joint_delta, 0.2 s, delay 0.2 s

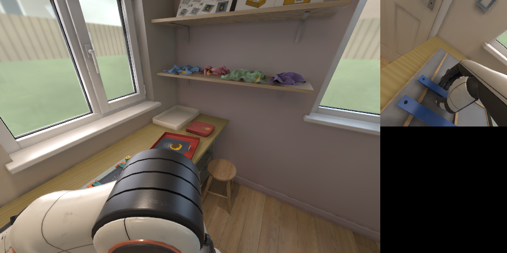R joints -48 5 120 -48 29 57, 468 390 834, -1 5 -100, 96 29 1, 32, tips 22 40 177, 34 93 178, 9 93 178, -14 57 94, -30 56 85. Torso joints 359. Base. Camera 7 96 1452, 64 -59 -49, -68 -73 0

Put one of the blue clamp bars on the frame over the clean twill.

R500500500499500501487t500507500i500493500m500494500r500500500l500500499 B500500500
